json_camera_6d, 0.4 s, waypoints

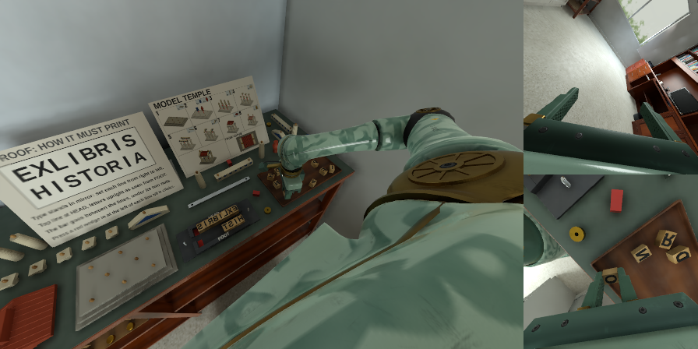R 90 64 637, 1 63 77, -17 -76 63, 25. L -239 771 349, 29 88 -39, -66 -11 -75, 110. Base. Head -38 51. Camera 1382, 0 -63 -78
{"right": {"position": [0.090, 0.064, 0.637], "rotation": [-0.986, 0.134, -0.102, -0.168, -0.761, 0.626], "gripper": 0.025}, "left": {"position": [-0.239, 0.771, 0.349], "rotation": [0.698, -0.468, -0.542, -0.656, -0.114, -0.746], "gripper": 0.110}, "base": [0.000, 0.000, 0.000], "head": [-0.663, 0.893]}

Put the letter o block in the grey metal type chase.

{"right": {"position": [0.019, 0.072, 0.589], "rotation": [-0.959, 0.223, -0.177, -0.284, -0.741, 0.608], "gripper": 0.016}, "left": {"position": [-0.239, 0.771, 0.349], "rotation": [0.698, -0.468, -0.542, -0.656, -0.113, -0.746], "gripper": 0.110}, "base": [0.000, 0.000, 0.000], "head": [-0.662, 0.893]}
